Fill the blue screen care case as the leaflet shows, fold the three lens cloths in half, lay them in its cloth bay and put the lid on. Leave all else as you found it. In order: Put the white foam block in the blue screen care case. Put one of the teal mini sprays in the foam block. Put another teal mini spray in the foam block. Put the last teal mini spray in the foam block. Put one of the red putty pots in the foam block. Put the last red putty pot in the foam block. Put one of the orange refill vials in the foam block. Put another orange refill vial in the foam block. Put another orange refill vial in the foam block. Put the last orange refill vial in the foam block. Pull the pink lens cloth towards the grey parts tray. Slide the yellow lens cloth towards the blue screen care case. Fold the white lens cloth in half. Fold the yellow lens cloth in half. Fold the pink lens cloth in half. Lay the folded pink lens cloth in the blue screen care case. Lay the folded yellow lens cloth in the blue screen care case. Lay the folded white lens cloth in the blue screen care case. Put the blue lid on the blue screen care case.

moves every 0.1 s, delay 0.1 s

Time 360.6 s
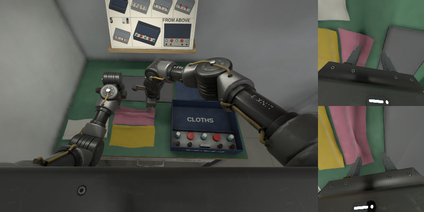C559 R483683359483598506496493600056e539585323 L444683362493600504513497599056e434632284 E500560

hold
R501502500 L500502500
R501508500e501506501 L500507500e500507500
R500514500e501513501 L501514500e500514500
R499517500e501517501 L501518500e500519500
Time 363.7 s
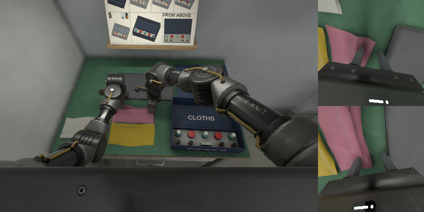C559 R485689360483598505501495600057e535588321 L445690364493600502508499600040e437630287 E500560

R500502505 L500501505
R500502505500500500490 L500501505500500500494
R501501505 L500501504
R500501505500500500494 L501501504501500500494
R500501504 L500501505
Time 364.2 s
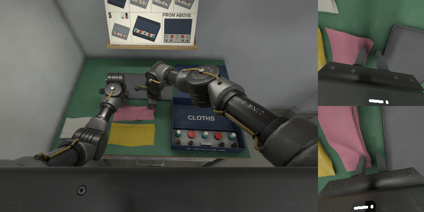C559 R485689362483598505501495600029e532588320 L445690366493600502508499600029e437629289 E500560

R499501504501500500495 L501501505501500500494
R500501505 L500501505
R500501505500500500497 L501501504500500500500
hold
hold
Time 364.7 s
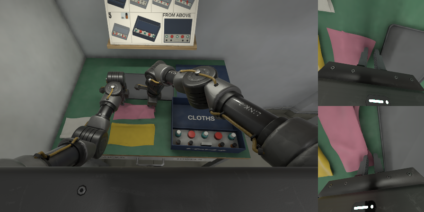C559 R485689364483598505501495600016e529589318 L445690368493600502508498600018e438628290 E500560

hold
hold
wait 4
R500501500499500500500 L500501500
L500501500500500500497
L500501500500500500497
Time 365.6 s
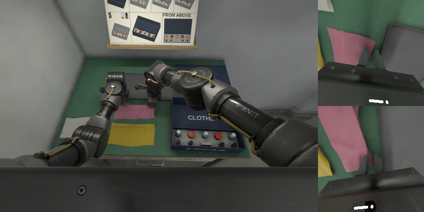C559 R485689364483598504501496600016e528589318 L445690368493600502508499600018e438628290 E500560

L500501500500500500497
hold
R500501500499500500500
hold
Re495500497 L500501500499500500500
Re500500500
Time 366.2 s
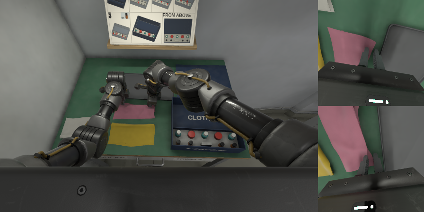C559 R485689364483598503501497600016e525589316 L445690367493600502508499600015e438628290 E500560

R500501500499500500497e499499500
Re498500499
L500501500500500500497
R499502500
R500501500499500500500
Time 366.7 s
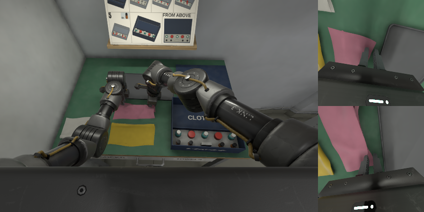C559 R485689364483599502501498600013e524589316 L445690367493600501508500600015e438628291 E500560

Re500500500 L500501500
R500502500
L500501500
R500502499499500501487 L500501499500500500488
R500502497 L500501498
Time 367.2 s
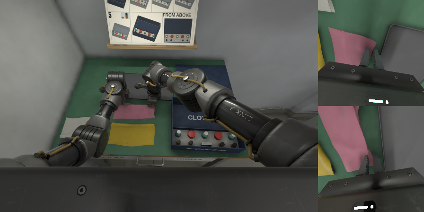C559 R485689364483599501501499600013e524588316 L445689367493600501508500600012e438628291 E500560

R500502496 L499501497
hold
L500501498
hold
hold
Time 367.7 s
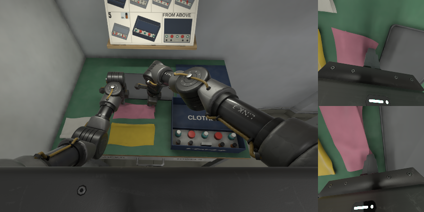C559 R485689363482598501501500600000e526588317 L445689366493600501508500600000e437629289 E500560

hold
R500498499 L500497500
R500494499500500500517 L500493500499500500517
R500488500499500500500 L501488501
R500485500499499500530 L502485501499501500530
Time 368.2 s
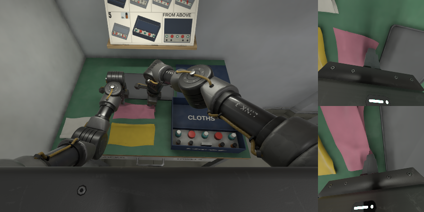C559 R485688362482598501501500600000e528587318 L445688366493600500508500600000e437629289 E500560

R499484500497499500500 L503483500498502500500
R499484500497499500523 L504483499496504500519
R498485500497499500500 L504485500
R499489500497499500500 L503489500497503501500
R500494500
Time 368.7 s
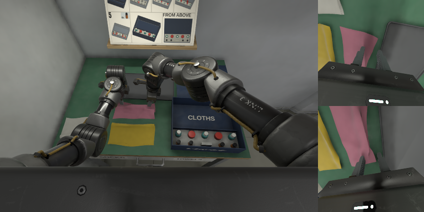C559 R484681362482598496500504600036e529582321 L447681366493600497512504599036e437628291 E500560

L501497500
hold
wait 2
R500505500e499504500 L500505500e500505499
R500512500e499511500 L500512500e500512499
R500517500e499517500 L500518499e500518499
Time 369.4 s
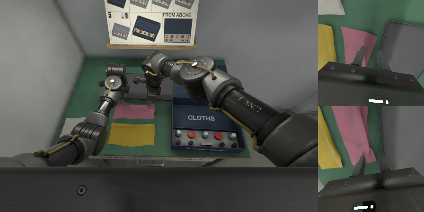C559 R484680363482598495500505600036e527582321 L447680366492600496513505599036e437627292 E500560

R500516500e500516500 L500515500e500516500
Re500509500 L500508500e500510500
hold
hold
hold
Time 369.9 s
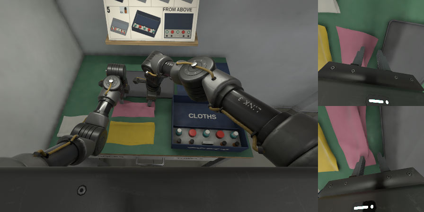C559 R484680362482598495500505600036e527582320 L447680366492600496513505599036e437627292 E500560

hold
hold
R501503500 L500504500
R501506500 L499507500
R502508499 L499509499
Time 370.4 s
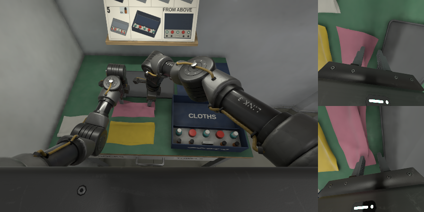C559 R485680363482598495500505600036e527582320 L447680366492600496513505599036e437627292 E500560

R501507500e495505496 L499508500
R501507500500500499500e495503497 L500507500
R500506500e495503496 L500506500
R500504500
hold
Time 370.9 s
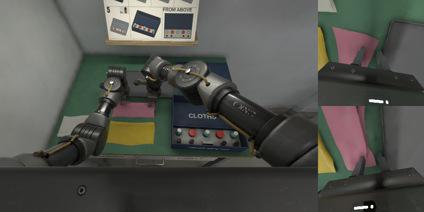C559 R485683363483598495499505600036e525584318 L447684366492600496513505599036e437627292 E500560

L500502500
hold
hold
R500502498500500500496 L500502499499500500495
R500502497500500500491 L500502498499500500490
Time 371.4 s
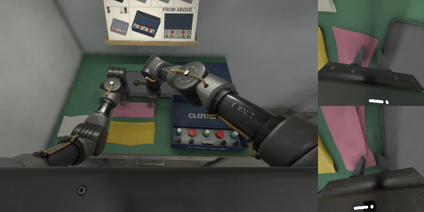C559 R485683363483598495500505600036e524584318 L446684366492600496513505599036e437627292 E500560

L500502497
R500502496499500500492 L499502495499500500489
R500502496 L499502495
R500502496500500501495 L499502495499500500495
R500502496 L499502496
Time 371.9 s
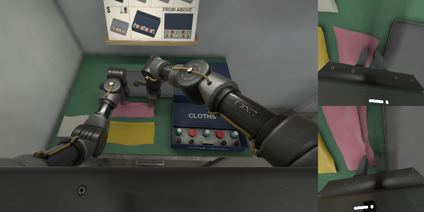C559 R485683362483598495500505600018e526584319 L446684365493600496513505599017e437628291 E500560

R501502496500500500495 L499502496500500500495
R501502495 L499502496
R501502495499500500493 L499502495500500500493
R500502494499500500493 L499502494499500500493
R501502495 L499502494
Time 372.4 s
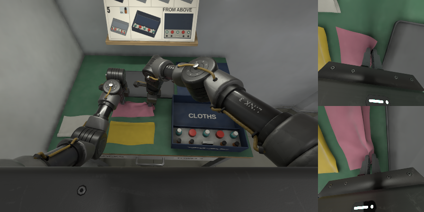C559 R485683360483598495500505600007e529583321 L447684363493600496513505599004e437629290 E500560

L498502497499500501495
hold
hold
L499502499500500500500
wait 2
R501501500501500500500 L499500501501500500500
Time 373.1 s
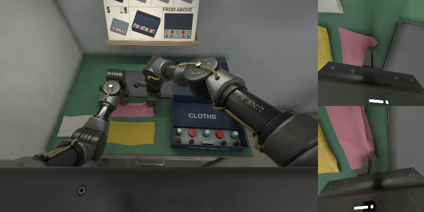C559 R485683360483598495500505600007e531582322 L446684362493600496513505599002e436629288 E500560

R501499502502500500500 L499499502502499500500
R501498504503501500500 L499497504503499500500
R501496506503501500495 L499496505504499500500
R501495508504502500500 L499495507504499500500
R502494510505502500500 L499495509504498500500
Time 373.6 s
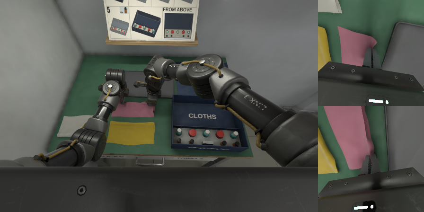C559 R485683361483599499500501600005e533582323 L446683363493600499512502599002e436630288 E500560

R502494513505502500500 L499493512504498500500
R503494516505502500500 L498493514505497499500
R503495515505502500500 L498494514505498499500
R502496512504502500500 L498495511504498500500
R501497506503501500500 L499497506
